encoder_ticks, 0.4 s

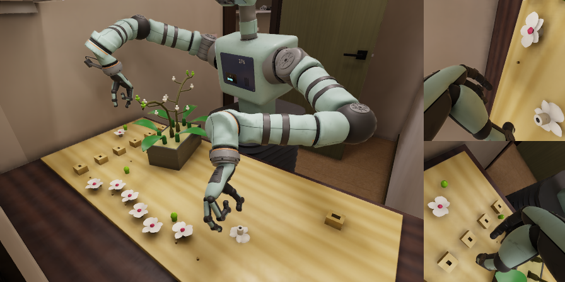R joints 113 52 -96 80 159 -110 -113, 539 -150 182, 35 18 -92, -90 -21 -38, 17, tips 13 19 105, 12 61 105, 6 36 62. L joints 46 73 -38 110 67 -113 81, 524 431 85, -12 53 -84, -97 -24 -1, 39, tips 12 -4 97, 13 -75 97, 5 -37 62. Torso joints 208. Base. Camera 759 692 474, -52 -70 -49, -80 61 -3
3334,2635,953,2962,3862,798,761,17,13,19,105,12,61,105,6,36,62,2575,2873,1613,3296,2807,765,2967,39,12,-4,97,13,-75,97,5,-37,62,208,0,0,2048

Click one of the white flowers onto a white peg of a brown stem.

3334,2634,953,2961,3862,797,761,18,13,18,105,12,61,105,6,36,62,2544,2898,1617,3339,2817,758,2999,38,12,-4,97,13,-75,97,5,-37,62,208,0,0,2048
